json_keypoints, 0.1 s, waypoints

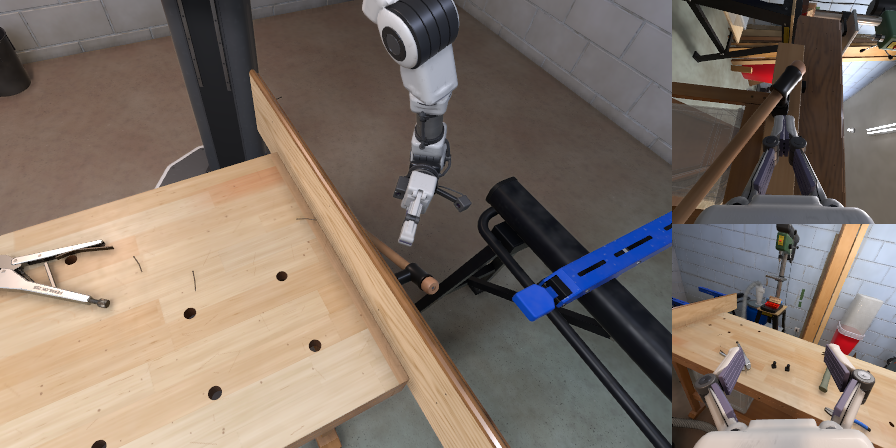R 604 -350 1150, 60 79 -7, 78 -57 25, 96. L 456 575 772, 99 -15 -6, 7 5 100, 0. Camera 905 483 1388, -59 -6 -80, -16 99 5
{"right": {"points": [531.8, -444.8, 1158.6, 559.0, -316.5, 1135.2, 649.5, -382.7, 1164.6]}, "left": {"points": [337.6, 593.1, 779.6, 456.7, 575.8, 782.0, 455.3, 574.9, 762.1]}}

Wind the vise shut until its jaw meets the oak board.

{"right": {"points": [530.0, -445.6, 1158.8, 557.2, -317.2, 1135.6, 647.7, -383.5, 1165.1]}, "left": {"points": [294.1, 606.5, 787.1, 414.4, 589.5, 810.1, 410.5, 586.9, 750.3]}}
